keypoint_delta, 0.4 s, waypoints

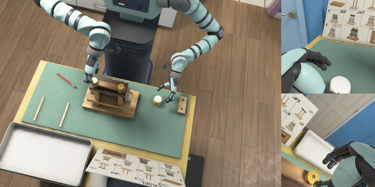R -116 958 493, 0 100 0, -45 0 -89, 35, tips 12 16 104, 20 63 106, 5 63 105. L 227 1225 534, -63 71 -33, -46 0 89, 62, tips 12 -2 104, 20 -77 105, 6 -77 105. Base. Camera 1312, 8 91 40, 100 -9 0

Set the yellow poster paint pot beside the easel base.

R500500500t500499500i500500500m500500500 L489529495503501496499501504t500499500i500502500m500501500 B500500500
